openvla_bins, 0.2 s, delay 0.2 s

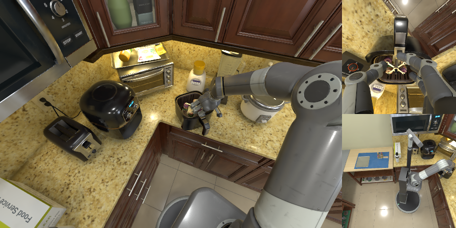R 191 -27 876, -14 34 93, -92 30 -24, 60, tips 0 -43 176, 30 2 174, 0 40 178, -30 41 178. Base. Head 37 54. Camera 932, 0 -59 -81

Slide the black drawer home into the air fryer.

135 146 120 144 126 130 101 128 128 128 128 123 124 128 128 128 128 128 128 128 128 128 128 128
